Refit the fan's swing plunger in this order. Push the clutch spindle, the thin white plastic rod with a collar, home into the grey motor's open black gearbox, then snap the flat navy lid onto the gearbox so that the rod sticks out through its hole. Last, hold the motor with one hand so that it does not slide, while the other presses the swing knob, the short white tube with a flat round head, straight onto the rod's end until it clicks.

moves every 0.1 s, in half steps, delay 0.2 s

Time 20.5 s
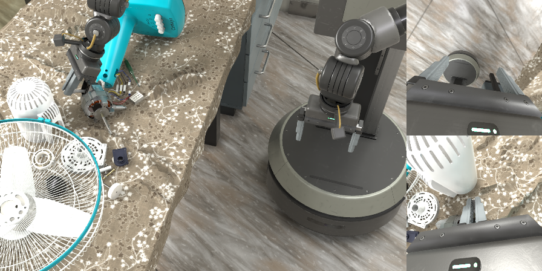C552 R404773504445579474457500590007e464704578 L567756446500600500404500529110e627665470

R505504503
hold
hold
hold
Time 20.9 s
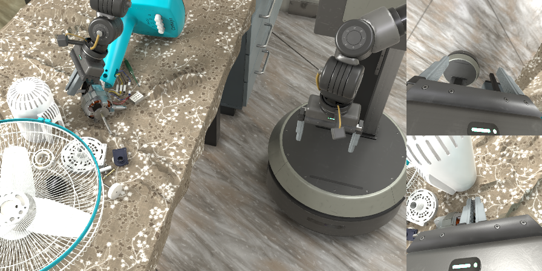C552 R405774505445579474457500590007e464705579 L567756446500600500404500529110e627665470

R502500500500500500519
hold
hold
hold
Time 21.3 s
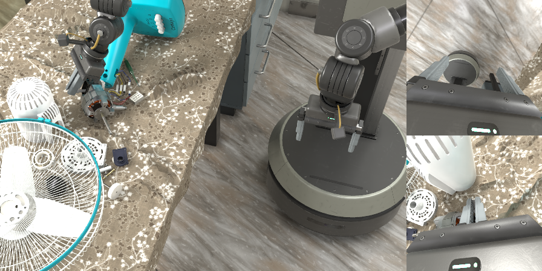C552 R405774505445579474457500590008e464705579 L567756446500600500404500529110e627665470

hold
hold
hold
R505492503
R512482505
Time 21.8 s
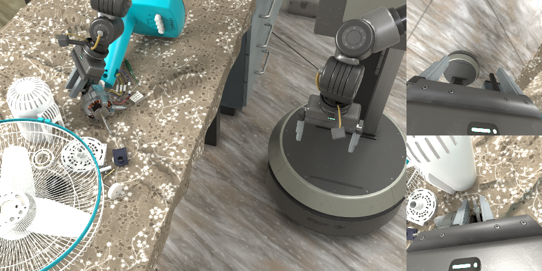C552 R405774505445579474457500590026e464705579 L567756446500600500404500529110e627665470

R523468509
R531458511500498500505
R533454502502492500500
R533460490502486500503
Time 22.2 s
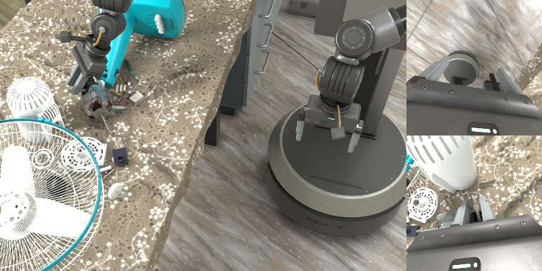C552 R409770506445579473457500590026e465708583 L567756446500600500404500529110e627665470

R531470474504476499500
R530480460503468497504
R530482452505462497500
R530482452505462497505
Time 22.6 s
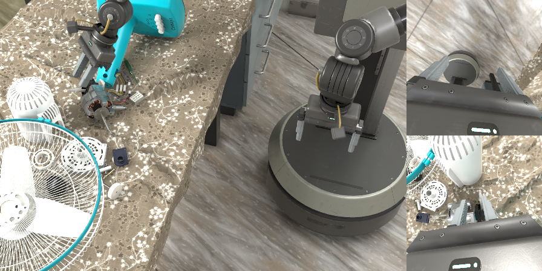C552 R415762503449580468445499584037e465707584 L567756446500600500404500529110e627665470

R530482452503462497500
R530482452503462497504e501474479
R528484452503462497500
R530488454503462497503
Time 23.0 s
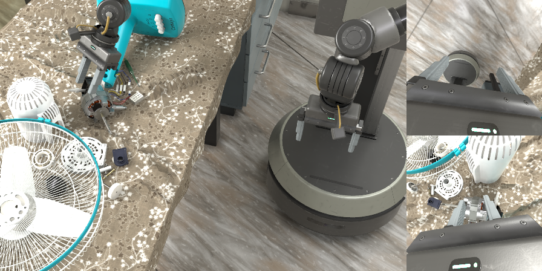C552 R421759493461582458425497566046e465700580 L568756446500600500404500529110e627665470

R531492456503462497500
R531500456503462497500
R527512459503462497500
R528522461503462497500
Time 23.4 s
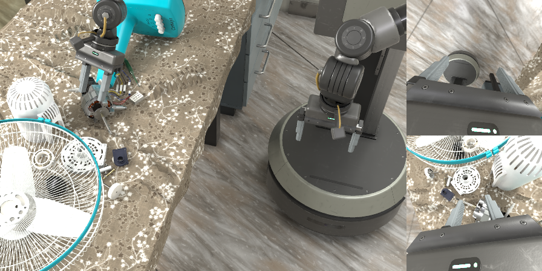C552 R427757483475584452410497543049e466694573 L567756446500600500404500529110e627665470

R529532464504462499500
R529538464504462499504
R529542464503462497500
R527544467503464497500
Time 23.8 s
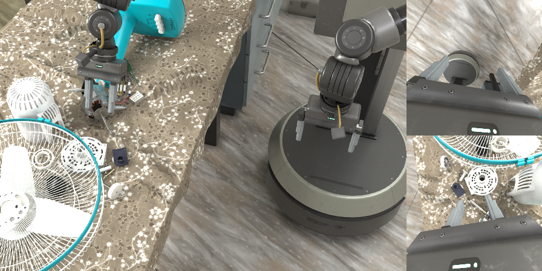C552 R433762475489586450401497517049e466691565 L567756446500600500404500529110e627665470

R528544469503464497497
R526542469503464497500
R521532475504472499500
R515520484502482500500
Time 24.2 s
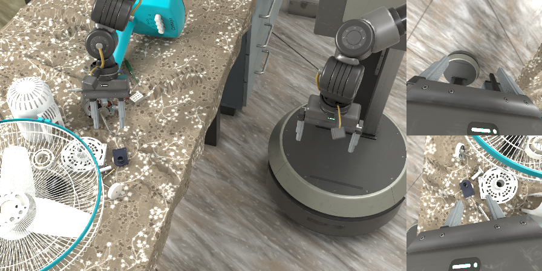C552 R439772468504588452400499490053e467692553 L567756446500600500404500529110e627665470

R509510494
hold
R500498500500500500500
hold
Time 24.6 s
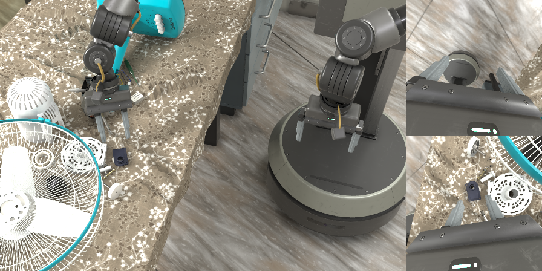C552 R441776465510588454402500479050e467692549 L567756446500600500404500529110e627665470

hold
hold
R501506498500500500503
R504516491500500500496
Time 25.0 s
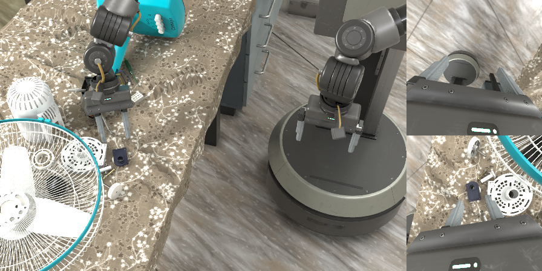C552 R441776465510588454402500479050e467692549 L567756446500600500404500529110e627665470

R506526482
R507532478500500500493
R508532480
R506526482
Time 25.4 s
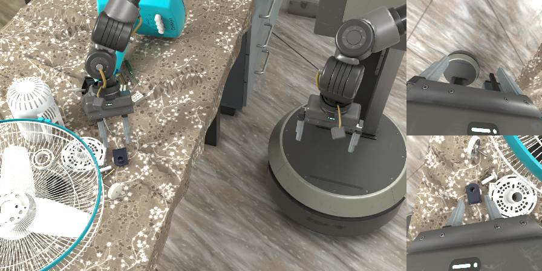C552 R442780463510588454402500479045e467694547 L567756446500600500404500529110e627665470

R504520489
R503514493
R501506496
hold
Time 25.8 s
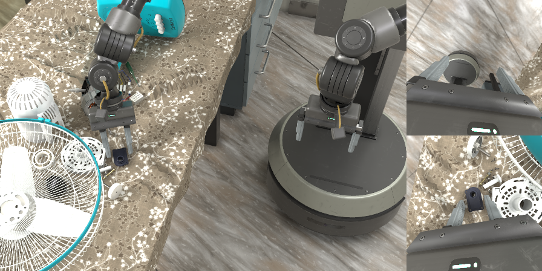C552 R443785459510588454402500479045e468697542 L567756446500600500404500529110e627665470

hold
R500500500500500500460
R500500500500500500460
R500500500500500500460
R500500500500500500464
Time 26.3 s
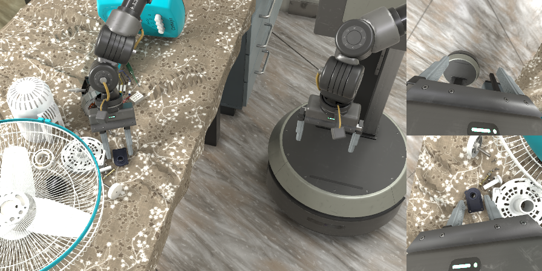C552 R443785459510588454402500479044e468697541 L567756446500600500404500529110e627665470

hold
hold
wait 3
R504488501
R508478500
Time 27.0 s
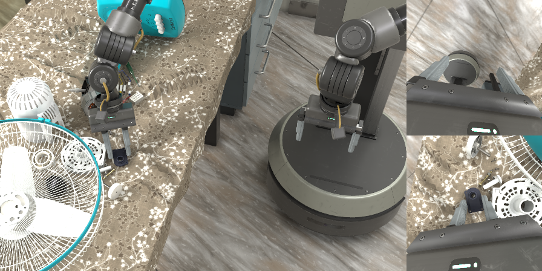C552 R443785459510588454402501479035e468697541 L567756446500600500404500529110e627665470

R515472501500508500500
R520474506500516500500
R522482513500524500500
R522492522500532500500
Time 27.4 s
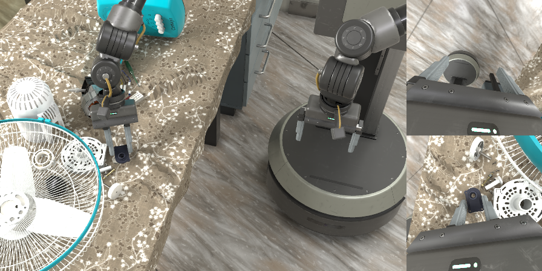C552 R445781459508588454401500484035e468694545 L567756446500600500404500529110e627665470

R520498524500538500500
R520500524500540500500
R522500524500538500500
R522500525502538500500
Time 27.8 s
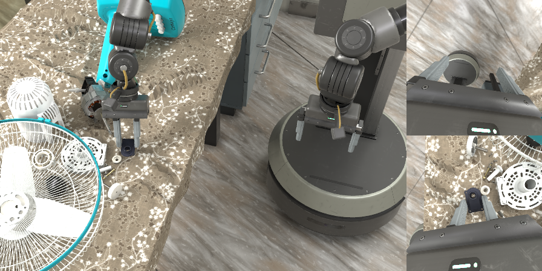C552 R449780464496588453400500509035e467693553 L567756446500600500404500529110e627665470

R522500525502538500500
R522500525500538500500
R522500525500538500500
R521500526500538500500
